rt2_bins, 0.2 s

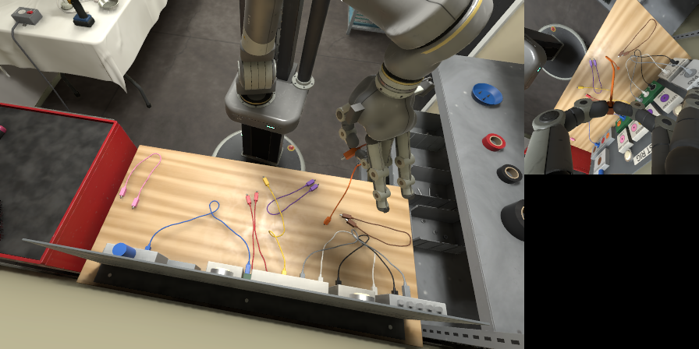R 418 331 1212, 4 3 -100, 76 65 5, 6, tips 0 -17 155, 30 124 158, 0 12 159, -30 127 155. Base. Camera 760 216 1666, -45 -11 -89, -30 95 3

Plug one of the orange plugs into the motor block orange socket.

0 136 113 156 139 135 141 255 128 128 128 128 128 128 128 128 128 128 128 128 128 128 128
